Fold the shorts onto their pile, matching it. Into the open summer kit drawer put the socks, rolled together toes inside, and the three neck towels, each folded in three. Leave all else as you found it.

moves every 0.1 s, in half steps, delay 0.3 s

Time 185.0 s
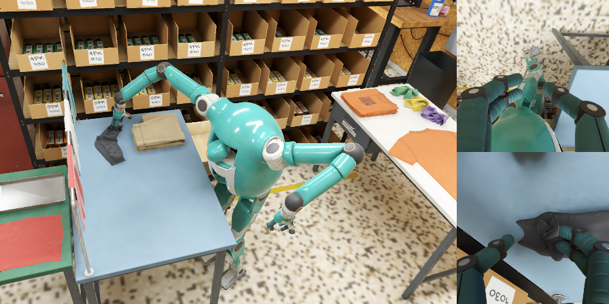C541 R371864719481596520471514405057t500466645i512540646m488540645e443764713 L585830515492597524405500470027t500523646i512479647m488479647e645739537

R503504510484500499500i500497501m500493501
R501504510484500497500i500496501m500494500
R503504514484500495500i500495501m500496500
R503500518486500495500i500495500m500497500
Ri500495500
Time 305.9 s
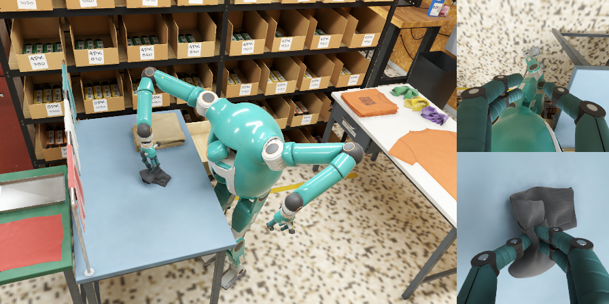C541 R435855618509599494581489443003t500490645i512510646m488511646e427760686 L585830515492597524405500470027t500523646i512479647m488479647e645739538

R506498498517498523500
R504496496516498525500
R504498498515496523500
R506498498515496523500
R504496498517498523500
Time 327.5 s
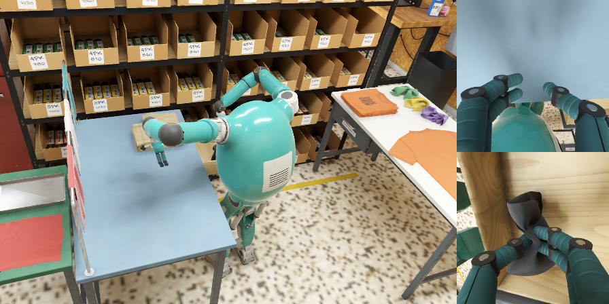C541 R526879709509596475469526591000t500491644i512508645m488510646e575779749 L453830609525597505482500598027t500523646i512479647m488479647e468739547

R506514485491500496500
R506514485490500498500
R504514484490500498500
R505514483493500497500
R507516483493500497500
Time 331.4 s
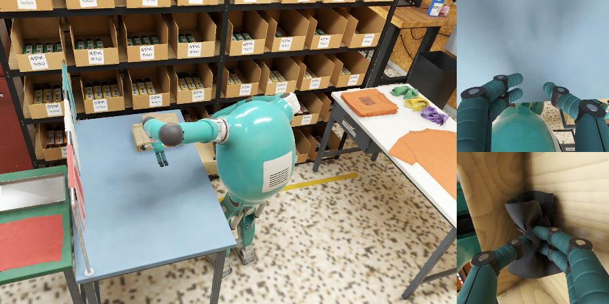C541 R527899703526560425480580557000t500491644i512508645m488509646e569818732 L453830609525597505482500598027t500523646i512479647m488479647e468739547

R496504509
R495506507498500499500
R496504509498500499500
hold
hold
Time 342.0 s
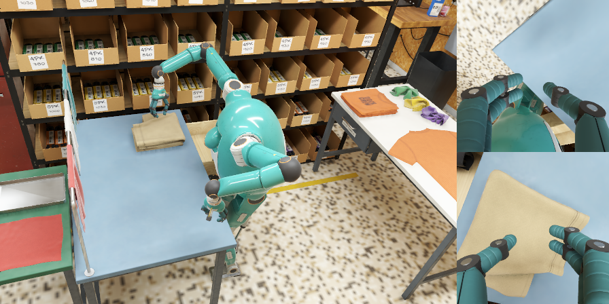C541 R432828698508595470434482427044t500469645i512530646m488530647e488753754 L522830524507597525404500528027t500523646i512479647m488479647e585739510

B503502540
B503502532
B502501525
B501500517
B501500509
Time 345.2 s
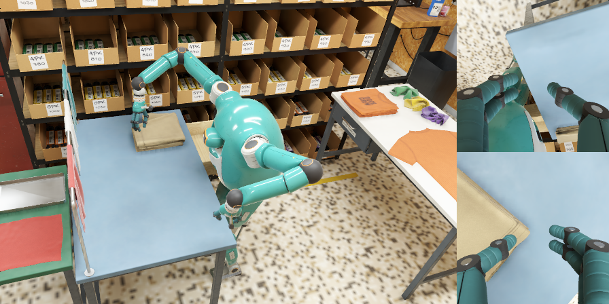C541 R413826668502595469460472412044t500469645i512530646m488530647e462753738 L525829523489592538401492493042t500530646i512471647m488471647e599743510

R467494485494486522500 L418496520521478514500
R467494485494486524500 L416496520521478514500
R469492485494488524500 L416496520521478514500
R469492485494488522500 L418494520521478514500
R469494485494486522500 L418494520521478514500
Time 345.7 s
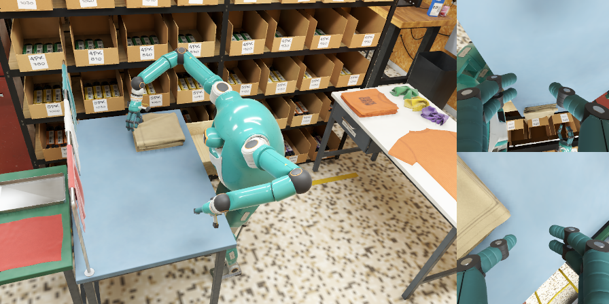C541 R404824664487592464478461410044t500469645i512530646m488530647e462754737 L502827530470580551406484470043t500531646i512470647m488470647e588748501

R469494485496486522500 L418496522521478514500
R469494485496488522500 L418498522521478514500
R467492485494488522500e496498496 L418496522521478514500
R467494485494488522500 L418496522521478514500
R467492485494488524500 L418496522521478514500
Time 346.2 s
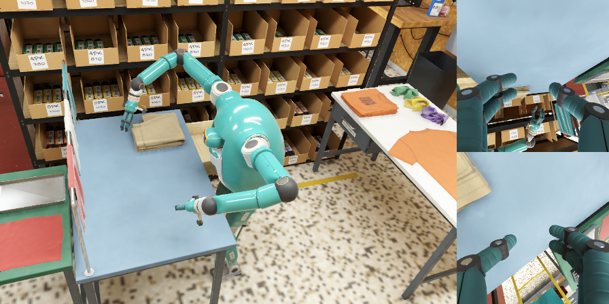C541 R396822660475587458496456410044t500469645i512530646m488530647e461755737 L482826535452566558415481451043t500531646i512470647m488470647e578753496

R469494487494486522500 L418496522521478512500
R469494487494486522500 L418496522521478512500e447538489
R467494485494488522500 L417496524521478514500e447550491
R467494485494488524500 L417496524521478514500
R469496487494488522500 L417498524521478514500
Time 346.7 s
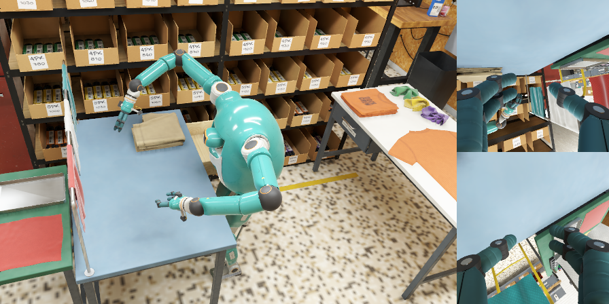C541 R386820656463578449518452414044t500469645i512530646m488530647e460756736 L456824542432546557430485430043t500531646i512470647m488470647e561763491

R467492485494488522500 L415494524521478514500
R467494485494486522500 L417496526521478514500
R467494485494486522500 L417494526521478514500
R467494487494488522500 L415494524521478514500
R467494485494488524500 L415494526521478514500
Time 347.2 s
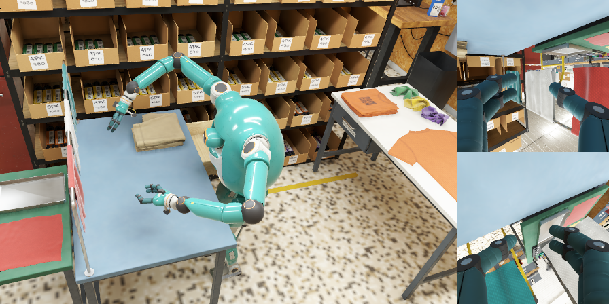C541 R377818651455566440538453420044t500469645i512530646m488530647e457761734 L434823548417526549447493415043t500531646i512470647m488470647e548785491

R467494485494486524500 L415496528521478512500
R469494485494486522500 L417492528518482504500
R469494485494488522500 L419490532513490493500
R467492485494488522500 L418486534507496485500
R467494487496488522500 L420488535506498478500
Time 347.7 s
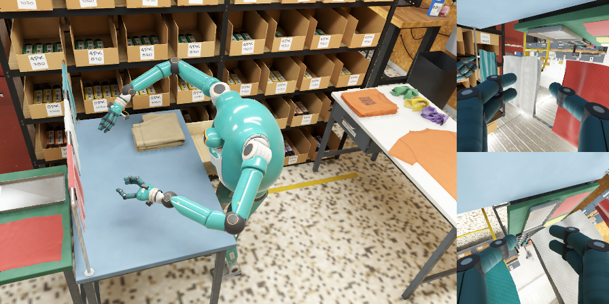C541 R368816647451553431557459428044t500469645i512530646m488530647e454770733 L411821554407511536465506407043t500531646i512470647m488470647e533811502

R467496487496488522500 L420488535508498477500
R469494485494488522500e488546479 L420488535508498475500
R469494485494488522500 L420488535506500474500
R471494487494488520500 L425486531506500478500
R481498492497494512500 L454490516503498486500
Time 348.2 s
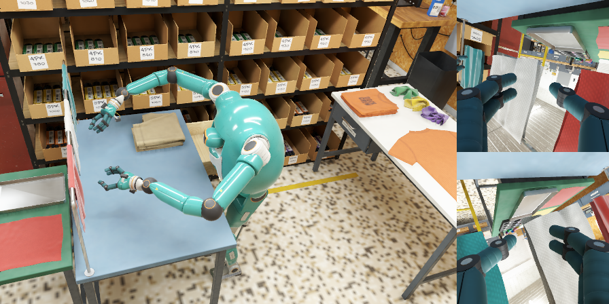C541 R359814643450540423571468438044t500469645i512530646m488530647e451783728 L389819565410525536469520407043t500531646i512470647m488470647e508795510

L485494505
R500496498500500502500
L502500500
hold
hold
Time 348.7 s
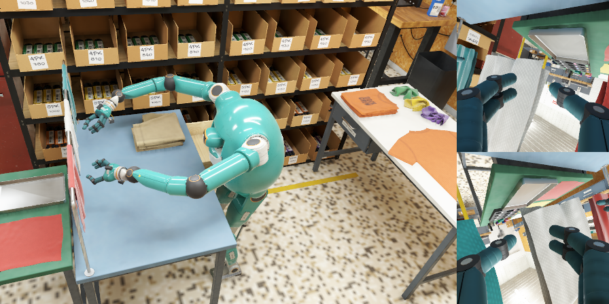C541 R355813641451533419577474442044t500469645i512530646m488530647e449789724 L379817569413533536472526408043t500531646i512470647m488470647e496780518

hold
L492502503
L481506506
L477508510
L479510508
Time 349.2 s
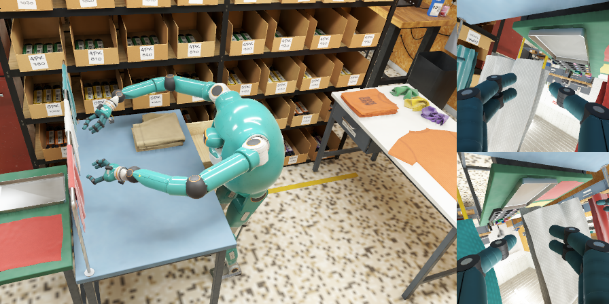C541 R355813641451533419577474442044t500469645i512530646m488530647e449789724 L379817569413533536472526408043t500531646i512470647m488470647e496780518

L479508508
L479510508
L477510510
L477508508
L479506508
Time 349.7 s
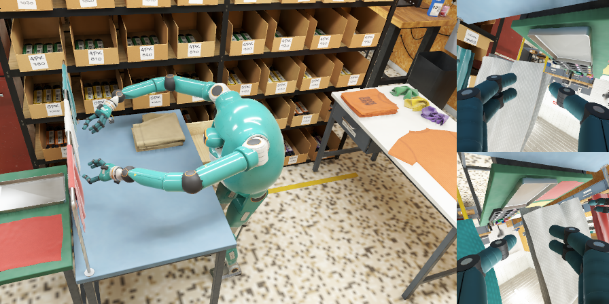C541 R355813641451533419577474442044t500469645i512530646m488530647e449789724 L372819572413533536471526408043t500531646i512470647m488470647e491779525

L479508508
L479510508
L479506508500500502500
L481506512
L484504517
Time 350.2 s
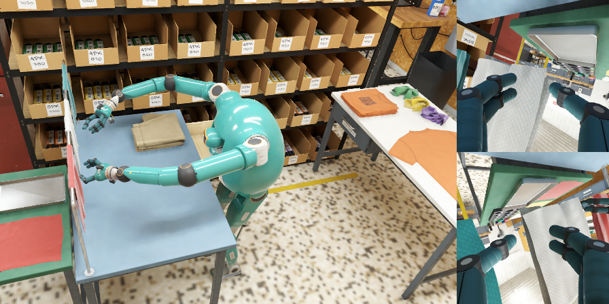C541 R355813641451533419577474442044t500469645i512530646m488530647e449789724 L366822574413533536471526408043t500531646i512470647m488470647e485778534

L486502519
L489502515
L491502509
hold
hold
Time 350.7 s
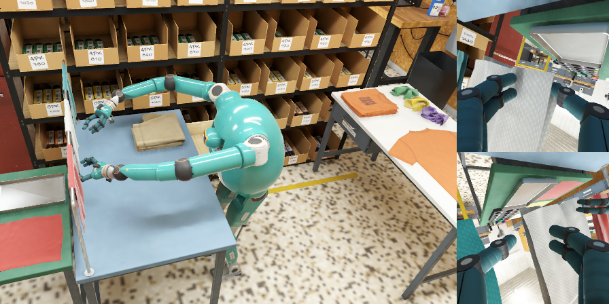C541 R355813641451533419577474442044t500469645i512530646m488530647e449789724 L362823578413533537471526408043t500531646i512470647m488470647e482778541

hold
hold
hold
hold
hold
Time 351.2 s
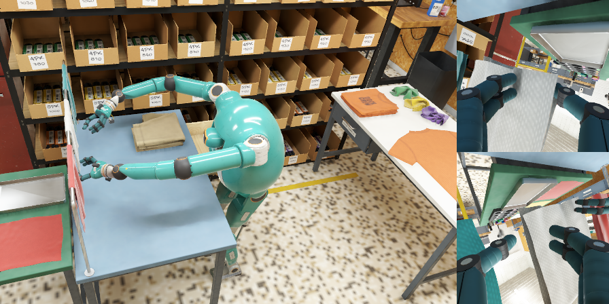C541 R355813641451533419577474442044t500469645i512530646m488530647e449789724 L362823579413533536471526408043t500531646i512470647m488470647e482779542

hold
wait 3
Lt500499500i500501500m500501500
L502498500t500494500i500505500m500505500
hold
L504500498t500494500i500505500m500505500
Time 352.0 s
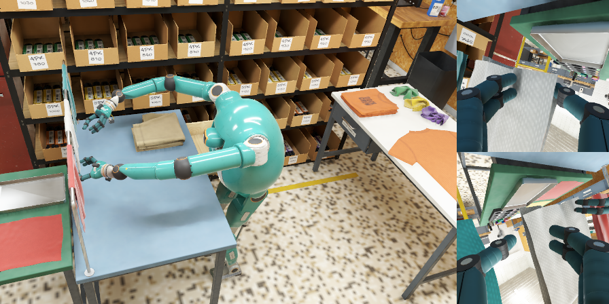C541 R355813641451533419577474442044t500469645i512530646m488530647e449789724 L362823579413533536471526408043t500531646i512470647m488470647e482779542

Lt500494500i500505500m500505500
Lt500494500i500505500m500505500
Lt500494500i500505500m500505500
Lt500494500i500505500m500505500
Lt500494500i500505500m500505500
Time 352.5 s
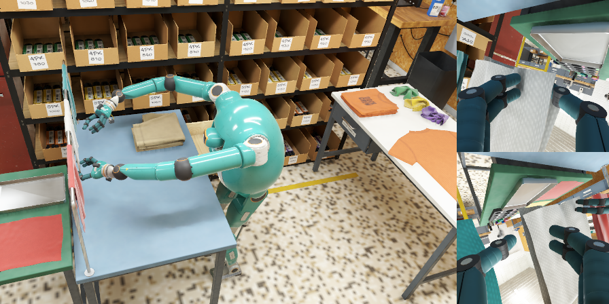C541 R355813641451533419577474442044t500469645i512530646m488530647e449789724 L362823578413533536471526408027t500522646i512477647m488477647e482779541

Lt500494500i500505500m500505500
Lt500494500i500505500m500505500
Lt500494500i500505500m500505500
Lt500494500i500505500m500505500
Lt500494500i500505500m500506500
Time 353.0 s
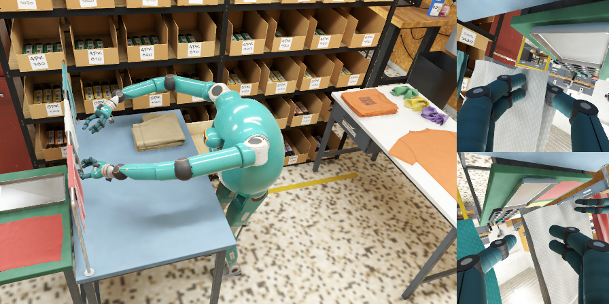C541 R355813641451533419577474442044t500469645i512530646m488530647e449789724 L362823578413533536471526408012t500513646i512484647m488484647e482779541

Lt500494500i500505500m500506500
Lt500494500i500505500m500506500
Lt500495500i500505500m500506500
Lt500495499i500506499m500507499
Lt500497498i500507499m500509498
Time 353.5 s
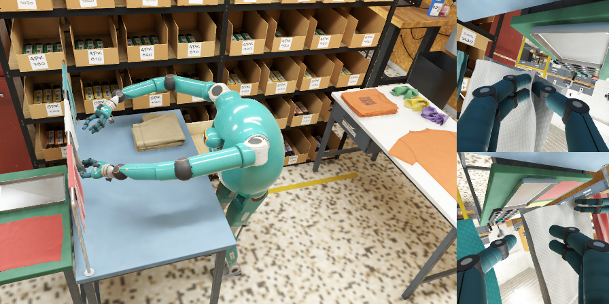C541 R355813641451533419577474442044t500469645i512530646m488530647e449789724 L362823578413533536471526408000t500506646i512490647m488490648e482779541

Li500508499m500505498
Lt500497498i500508499
Lt500490496i500506497m500508496
Lt500480490i500512493m500516493
Lt500472483i500519488m500523488
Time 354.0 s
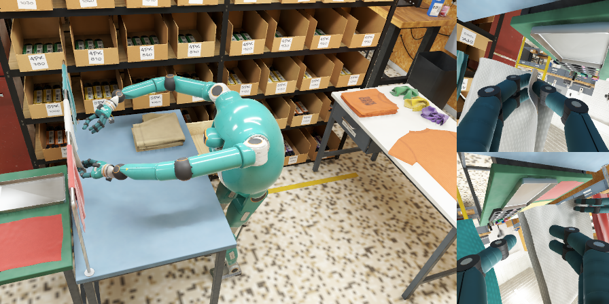C541 R355813641451533419577474442044t500469645i512530646m488530647e449789724 L362823578413533536471526408000t500508647i512494648m488492648e482779541

Lt500470482i500522488m500525487
L504502500t500472482
L516502503500500498500i500520489
L525500508501500494500
L531496509501500494500
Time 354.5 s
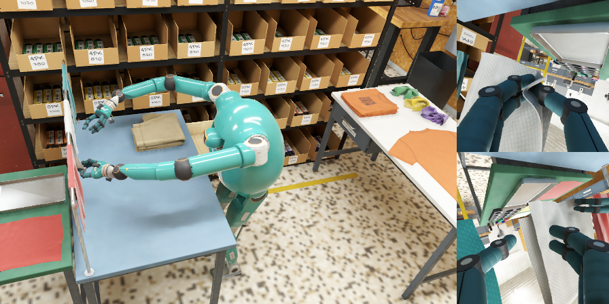C541 R355813641451533419577474442044t500469645i512530646m488530647e449789724 L363823579413533536471526408000t500505646i512495647m488493647e482779541

L531496511500500496500
L531500511502500496500
L531498511502500496500
L531494509501500494500
L529492511503500494500
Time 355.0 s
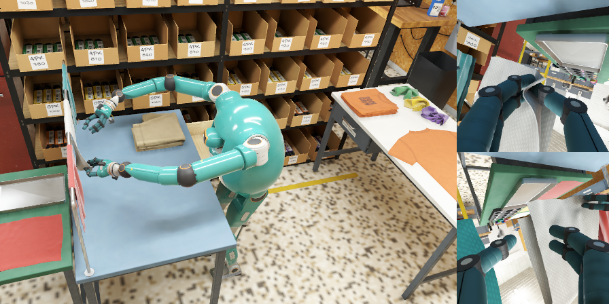C541 R355813641451533419577474442044t500469645i512530646m488530647e449789724 L370823581414536536473528408000t500505646i512495647m488493647e487781532

L529490513502500496500
L529494513502502496500
L527490513502502496500
L525490508500500496500
L516496505500500496500
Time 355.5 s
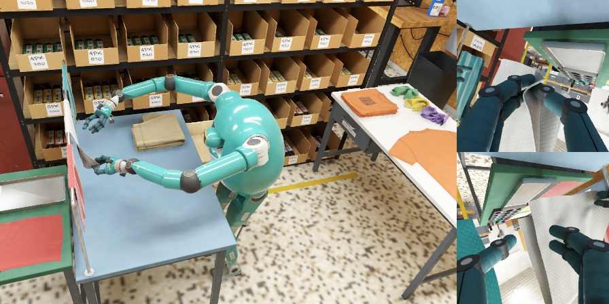C541 R355813641451533419577474442044t500469645i512530646m488530647e449789724 L378821584416539537474530408000t500505646i512495647m488494647e490781526

hold
hold
hold
hold
hold
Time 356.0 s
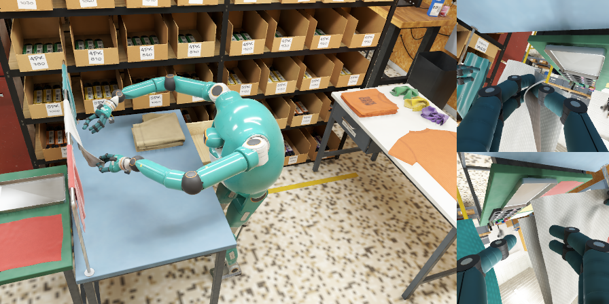C541 R355813641451533419577474442044t500469645i512530646m488530647e449789724 L382820585417541537474532409000t500505646i512495647m488494647e492780523

hold
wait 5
R495508489
R490516479
R489520473
R487518473 L500500500
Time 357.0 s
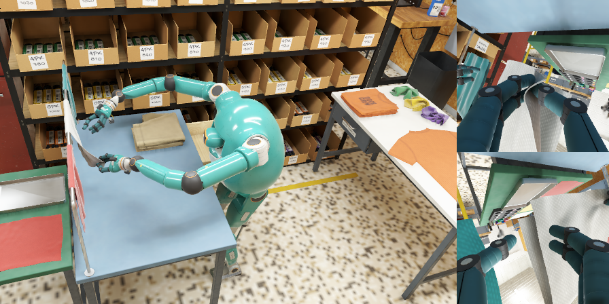C541 R355814640451533419577474442044t500469645i512530646m488530647e449789723 L382819585417541538474531409000t500505646i512495647m488494647e492780523

R486518475
R486520475
R486520475
R488520475
R488518475
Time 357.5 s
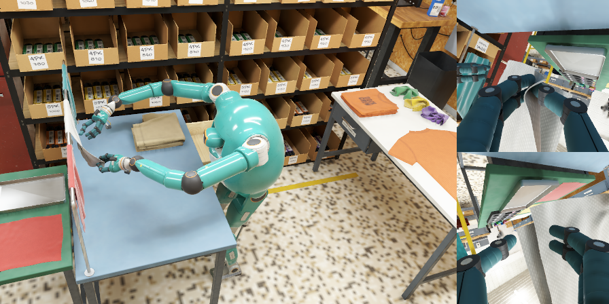C541 R351819633451533419577474442044t500469645i512530646m488530647e446794715 L382820585417541538474531409000t500505646i512495647m488494647e492780523

R489518473
R495512471
R501508472
R502506474
R503506472
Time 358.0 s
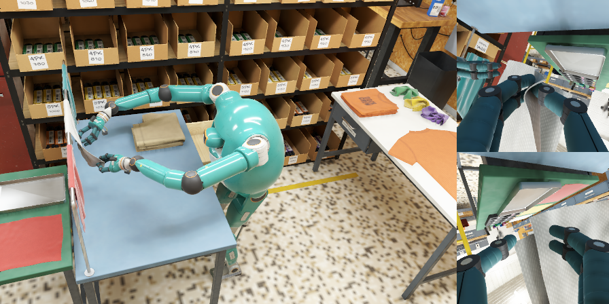C541 R349824627451533419577474443044t500469645i512530646m488530647e444797708 L382820585417541538474532409000t500505646i512495647m488494647e492780523

R503504472e495494485
R504504474 Le502510498
R503502484
hold
hold
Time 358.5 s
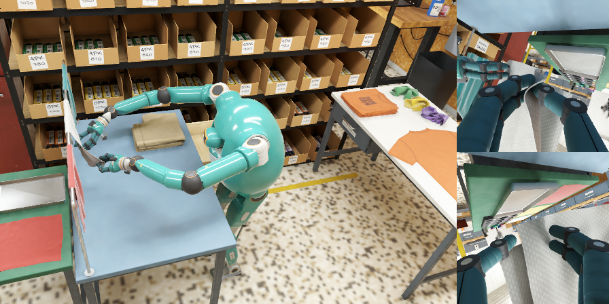C541 R349825619451533419577474442044t500469645i512530646m488530647e443797704 L382819585417541538474531409000t500505646i512495647m488494647e492780523

hold
R500500500
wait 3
Rt500505500i500495500m500494500
R502500500
R504500500500500502500t500505500
Rt500505500i500495500m500494500
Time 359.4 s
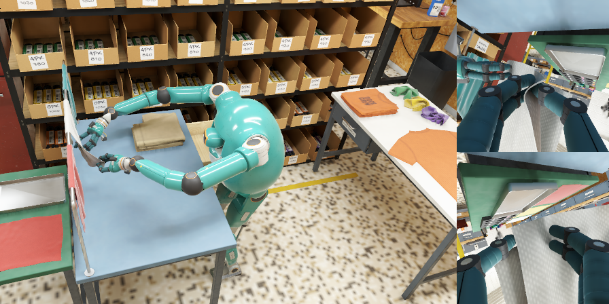C541 R350825618451534419577474442044t500469645i512530646m488530647e442797703 L382820585417541538474532409000t500505646i512495647m488494647e492781523

Rt500505500i500495500m500494500
Rt500505500m500494500
Rt500505500i500495500m500494500
R500500502t500505500i500495500m500494500
Rt500505500m500494500
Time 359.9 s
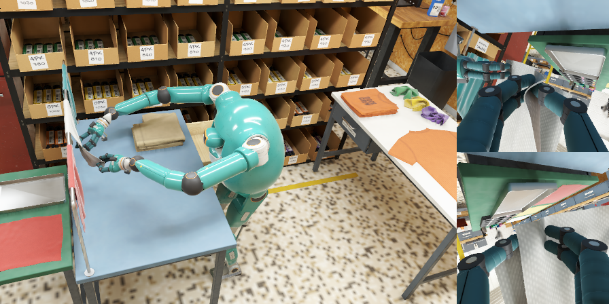C541 R350825618451533419578474442028t500477645i512522646m488521647e442797703 L382820585417541538474532409000t500505646i512495647m488494647e492781523

Rt500505500i500495500m500494500
Rt500505500i500495500m500494500
Rt500505500i500495500m500494500
Rt500505500i500495500m500494499
Rt500505500i500495500m500494499
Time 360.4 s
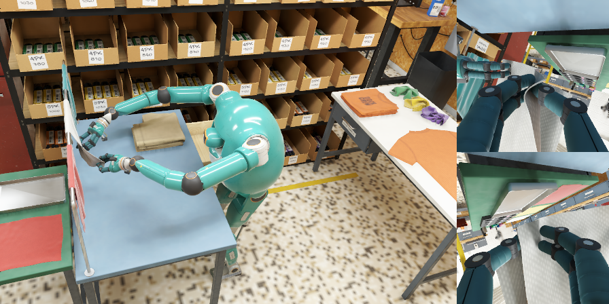C541 R350825618451533419578474442015t500483645i512517646m488514647e443797704 L382820585417541538474532409000t500505646i512495647m488494647e492781523

Rt500505500i500495500m500494500
Rt500505500i500495500m500495500
Rt500505500i500495500m500495500
Rt500505500i500495500
Rt500506499i500494500m500495499
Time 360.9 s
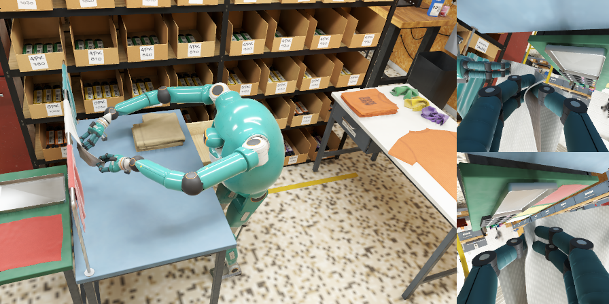C541 R350825618451533419578474442000t500491645i512509647m488505647e443797704 L382820585417541538474532409000t500505646i512495647m488494647e492781523

Rt500502499i500494500
Rt500508497i500495498m500493497
Rt500518491i500487494m500485493
Rt500527484i500481489m500478488
Rt500529482i500479488m500476487
Lt500473483
Rm500477487
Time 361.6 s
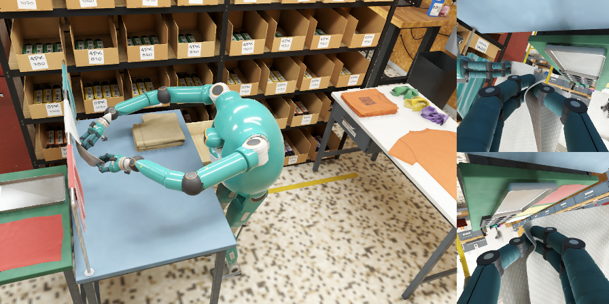C541 R350825618451533419578474442000t500493647i512504647m488504648e443797704 L382820585417541538474532409000t500505646i512495647m488494647e492781523

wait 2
R519492512500500496500 L504498500
R548482529503500490500 L512496503500500498500
R566476542505500488500 L518494504
R574476547503498486500e526436583 L520492504502500498500
R572476545503498486500 L520494504502498496500
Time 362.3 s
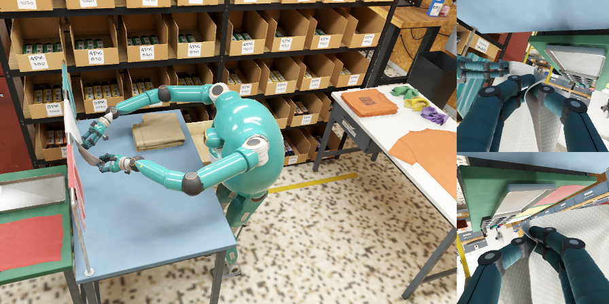C541 R355823621452535420577473442000t500495646i512503647m488503648e444793711 L383819585417542538474532409000t500505646i512495647m488494647e493781523

R570472541503498486500 L520488504502500496500
R567464534503498486500i500481489 L529474509503500494500
R560448528503498486500 L543452514505502490500
R556434523503496486500 L553436517505502488500
R554432519503496486500e529440529 L555434517505502486500
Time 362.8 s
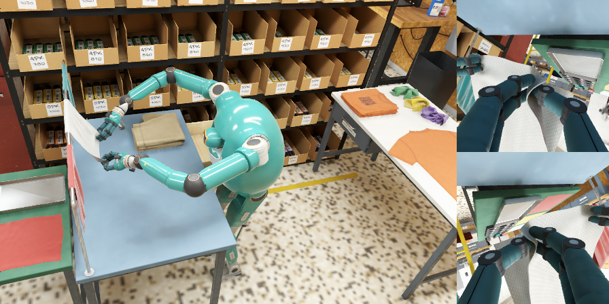C541 R374816632457543421573466441000t500495646i512503646m488503648e452776730 L389816587418543538476534409000t500504646i512495647m488494647e495779519

R554434519503496486500e532444527 L554436519507502487500
R552434519503496486500e536450527 L554436519507502487500
R546428518503498488500 L547428516505502490500
R535420511 L533420511503502494500
R525418508500498496500 L525420508500500496500
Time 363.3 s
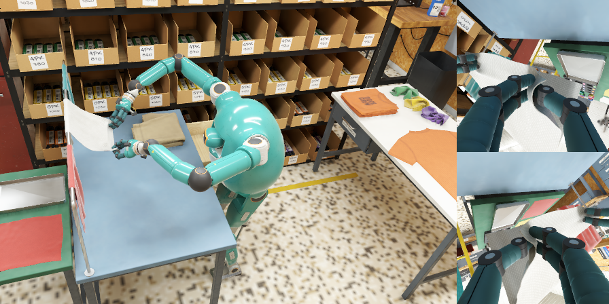C541 R389799638464550421570459442000t500495646i512503646m488503648e461760738 L404799592425550542478542412000t500504646i512495647m488494647e501763514

R521418508 L523416508500500498500
R521416508500500498500 L523416508500500498500e518448504
R523416508 L523416508500500498500e518450506
R523414508500500498500 L524414506e518454506
R523416508 L523416508502500498500
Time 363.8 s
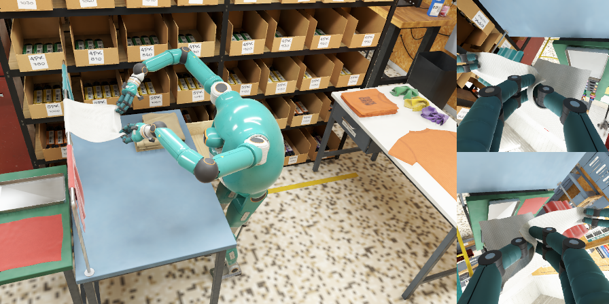C541 R397777640467552421569456442000t500495646i512503646m488503648e467753741 L412777595427552543479543412000t500504646i512495647m488494647e505749514

R524416506500500498500 L521416508
R524416506 L522414506500500498500
R518416506500500502500 L518414504500500500500
R508414503499500506500e497478486 L510414501497500506500
R500414498497500510500e494478483 L502414500497500510500
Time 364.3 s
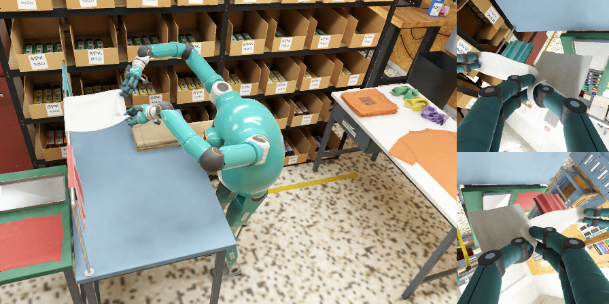C541 R403756642467553421568455442000t500495646i512503646m488503648e469748742 L418756597427553544480544413000t500504646i512495647m488494647e509741516

R500412498497500510500e492478481 L500412498497498512500
R500414498497500510500e490480479 L500416498497498510500
R500410498495500512500e492476479 L500410500497500512500e506464523
R500416498495500512500 L500416498495500510500
R502412500497500512500 L502412498495500512500
